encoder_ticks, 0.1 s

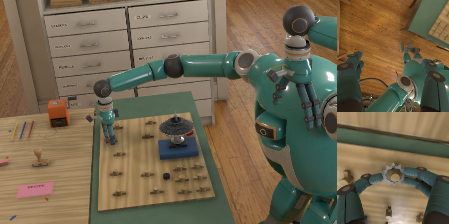R joints 69 73 -50 56 86 -84 97, 548 -532 22, -1 1 -100, -14 -99 -1, 41, tips 0 -29 130, 12 29 131, -12 29 131. L joints 29 137 28 96 -36 112 -56, 302 320 470, 0 0 -100, 0 -100 0, 126, tips 0 75 145, 12 -74 147, -12 -74 147. Torso joints 435. Base. Camera 1024 1226 1092, -34 -81 -47, -90 42 -7
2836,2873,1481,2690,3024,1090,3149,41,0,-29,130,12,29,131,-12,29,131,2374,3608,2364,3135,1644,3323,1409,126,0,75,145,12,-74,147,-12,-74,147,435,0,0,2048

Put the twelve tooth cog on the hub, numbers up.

2855,2897,1479,2720,3035,1065,3147,26,0,-23,128,12,26,130,-12,25,129,2374,3607,2364,3136,1644,3323,1410,126,0,75,145,12,-74,147,-12,-74,147,435,0,0,2048
